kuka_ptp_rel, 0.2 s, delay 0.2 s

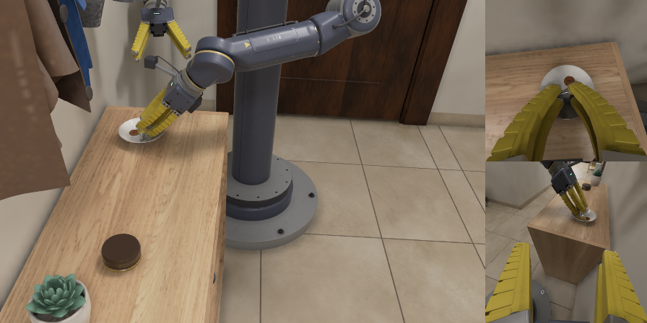R joints -38 14 -2 119 69 -32 130, 304 -183 91, 75 48 -46, 54 -84 -1, 110. L joints 29 11 -57 75 66 -54 161, 553 -97 37, 21 -64 -74, -95 -31 0, 13. Camera 1368 413 653, -76 -25 -60, -34 94 4

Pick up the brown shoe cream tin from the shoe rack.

L: PTP_REL {A1 -0.94, A2 2.44, A3 0.40, A4 2.51, A5 0.80, A6 -0.27, A7 -0.20}
L: GRIP(12.2)
